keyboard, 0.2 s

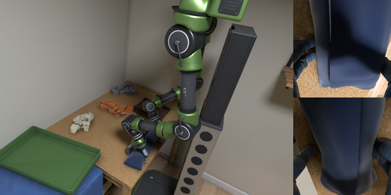R 161 920 986, -1 100 0, -87 -1 49, 83, tips 0 -53 145, 12 42 145, -12 52 147. L 58 921 809, 0 100 0, 87 0 -50, 85, tips 0 53 145, 12 -48 147, -12 -49 147. Base. Camera 939, 7 52 85, 99 -13 0

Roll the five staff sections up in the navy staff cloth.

R> a3 w2 z8 thumb 0 2 1 index 0 5 -1 middle 0 -2 0 L> a3 f1 w1 x1 thumb 0 -3 1 index 0 2 0
